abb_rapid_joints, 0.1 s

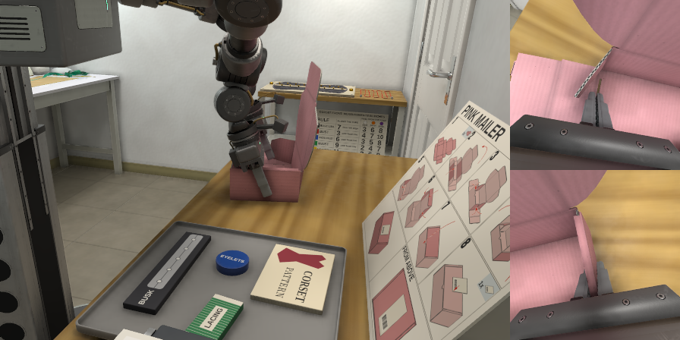R joints 86 1 -127 101 -59 -32 13, 494 -72 29, 38 -3 -92, -7 -100 0, 9. L joints 80 25 -117 106 -54 -41 -19, 520 174 31, 42 -3 -91, -7 -100 0, 2. Torso joints 776. Base. Camera 430 -897 383, 4 94 -35, 100 -4 3
T_ROB_R: MoveAbsJ [86.0,1.5,-127.0,100.6,-58.9,-32.1,12.8], vmax, fine, tool0;
T_ROB_R: g_MoveTo 9.4;
T_ROB_L: MoveAbsJ [79.7,25.3,-116.6,105.9,-54.0,-40.7,-19.4], vmax, fine, tool0;
T_ROB_L: g_MoveTo 1.8;
Set_torso [776.4];
Set_base [0.0,0.0,0.0];

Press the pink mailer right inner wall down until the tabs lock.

T_ROB_R: MoveAbsJ [84.0,2.1,-125.8,98.7,-59.2,-32.6,10.6], vmax, fine, tool0;
T_ROB_R: g_MoveTo 8.9;
T_ROB_L: MoveAbsJ [78.4,26.0,-117.3,105.4,-51.2,-42.0,-22.2], vmax, fine, tool0;
T_ROB_L: g_MoveTo 0.0;
Set_torso [775.4];
